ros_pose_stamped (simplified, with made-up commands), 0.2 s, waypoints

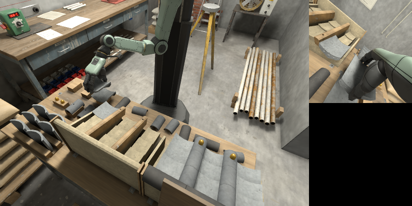R 500 -346 155, 18 -5 -98, 95 -26 19, 106, tips 19 -7 149, 31 118 150, 8 118 150, -13 51 68. Base. Camera 1148 126 788, -68 -13 -72, -22 97 3
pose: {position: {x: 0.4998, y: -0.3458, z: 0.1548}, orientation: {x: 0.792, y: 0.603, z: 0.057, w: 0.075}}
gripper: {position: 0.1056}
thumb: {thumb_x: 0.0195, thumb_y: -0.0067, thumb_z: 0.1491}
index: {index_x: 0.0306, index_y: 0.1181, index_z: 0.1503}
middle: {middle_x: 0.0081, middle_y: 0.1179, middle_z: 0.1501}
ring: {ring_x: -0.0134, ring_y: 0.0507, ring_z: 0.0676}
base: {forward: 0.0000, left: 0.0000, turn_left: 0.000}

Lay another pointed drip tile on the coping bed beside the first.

pose: {position: {x: 0.5235, y: -0.3014, z: 0.1649}, orientation: {x: 0.791, y: 0.602, z: 0.070, w: 0.088}}
gripper: {position: 0.0911}
thumb: {thumb_x: 0.0195, thumb_y: 0.0178, thumb_z: 0.1521}
index: {index_x: 0.0297, index_y: 0.1052, index_z: 0.1523}
middle: {middle_x: 0.0081, middle_y: 0.1049, middle_z: 0.1498}
ring: {ring_x: -0.0134, ring_y: 0.0508, ring_z: 0.0675}
